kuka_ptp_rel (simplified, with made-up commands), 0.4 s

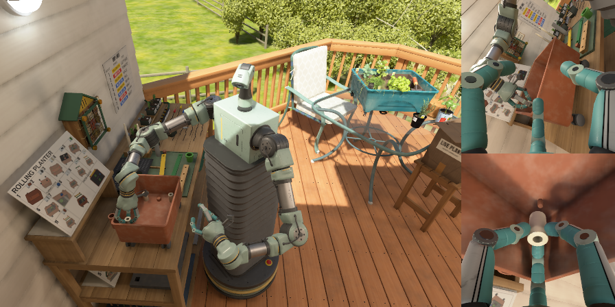R joints 75 18 -82 71 -143 97 141, 634 -94 980, 21 1 -98, 44 89 10, 22, tips 0 -20 146, 16 9 147, -17 9 146. L joints 17 44 -20 98 -72 92 130, 390 156 1076, -11 -99 0, -86 10 -50, 67, tips 0 42 146, 36 -21 147, -36 -21 146. Torso joints 489. Base. Camera 779 832 1999, -50 -61 -61, -78 62 1

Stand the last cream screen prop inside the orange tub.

R: PTP_REL {A1 -1.41, A2 -2.31, A3 0.35, A4 -6.08, A5 2.21, A6 -0.97, A7 -3.34}
R: GRIP(7.4)
L: PTP_REL {A1 0.03, A2 -0.01, A3 -0.02, A4 -0.06, A5 0.00, A6 0.04, A7 -0.04}
L: GRIP(67.5)
